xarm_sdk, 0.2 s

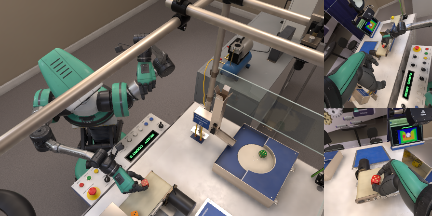R 608 301 1038, -13 68 -72, 96 28 9, 12, tips 15 28 124, 15 66 125, 6 44 64, -10 41 58, -21 41 52. L 293 329 1273, -2 -6 -100, -100 -4 2, 35, tips 15 -12 124, 15 -81 125, 6 -44 74, -10 -40 66, -21 -39 60. Camera 1077 347 2070, -65 5 -76, 10 99 -2
right.set_servo_cartesian([608.5, 301.5, 1038.1, 172.9, -43.2, 111.0])
right.set_gripper_position(106)
right.move_thumb(15.1, 28.1, 124.2)
right.move_index(14.9, 66.0, 125.2)
right.move_middle(6.3, 44.1, 64.1)
right.move_ring(-9.6, 40.7, 57.6)
right.move_little(-21.4, 40.8, 51.9)
left.set_servo_cartesian([292.5, 328.9, 1272.7, 178.9, -3.5, -87.5])
left.set_gripper_position(314)
left.move_thumb(15.3, -12.1, 124.3)
left.move_index(14.8, -81.3, 125.1)
left.move_middle(5.9, -43.8, 74.3)
left.move_ring(-9.7, -40.2, 66.0)
left.move_little(-21.4, -39.3, 59.8)

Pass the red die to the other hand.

right.set_servo_cartesian([604.4, 296.1, 1065.8, 169.8, -43.1, 114.0])
right.set_gripper_position(0)
right.move_thumb(16.1, 41.1, 120.9)
right.move_index(16.5, 53.3, 121.9)
right.move_middle(6.3, 45.1, 63.1)
right.move_ring(-10.6, 41.7, 56.5)
right.move_little(-21.4, 41.8, 50.9)
left.set_servo_cartesian([312.0, 332.2, 1259.5, 176.1, -9.6, -82.2])
left.set_gripper_position(313)
left.move_thumb(15.3, -11.9, 124.3)
left.move_index(15.6, -81.6, 125.1)
left.move_middle(5.9, -43.8, 73.7)
left.move_ring(-9.7, -40.2, 65.4)
left.move_little(-21.1, -39.5, 60.0)
